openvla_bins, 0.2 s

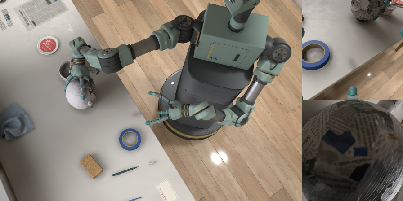R -365 -45 1499, -4 93 36, -63 26 -74, 142, tips 0 -83 145, 71 41 146, -72 41 145. L 10 44 1379, -91 0 41, -12 -95 -27, 142, tips 0 82 146, 71 -41 147, -71 -41 146. Camera 1493, 4 -35 -94

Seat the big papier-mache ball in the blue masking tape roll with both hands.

156 141 125 128 124 115 241 128 128 128 128 128 128 128 128 128 128 128 128 128 128 128 255 128 128 128 128 128 128 128 128 128
